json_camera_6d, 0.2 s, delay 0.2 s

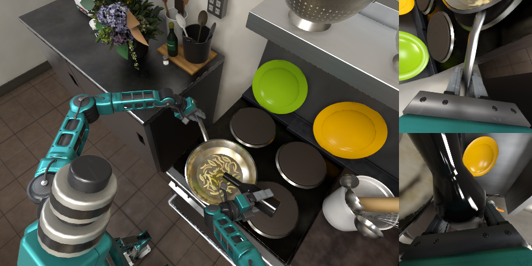R 238 241 839, 92 -17 34, 12 -73 -68, 72. L 3 -72 1048, 63 31 72, -76 45 47, 24. Camera 930, 5 -50 -86
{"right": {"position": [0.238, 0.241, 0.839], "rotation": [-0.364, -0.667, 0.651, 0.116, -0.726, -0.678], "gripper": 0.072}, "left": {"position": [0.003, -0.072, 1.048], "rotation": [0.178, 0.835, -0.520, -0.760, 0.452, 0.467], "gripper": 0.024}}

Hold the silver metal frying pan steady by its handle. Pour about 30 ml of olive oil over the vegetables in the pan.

{"right": {"position": [0.238, 0.241, 0.838], "rotation": [-0.364, -0.668, 0.649, 0.117, -0.724, -0.679], "gripper": 0.062}, "left": {"position": [0.002, -0.072, 1.048], "rotation": [0.172, 0.839, -0.516, -0.762, 0.445, 0.469], "gripper": 0.000}}
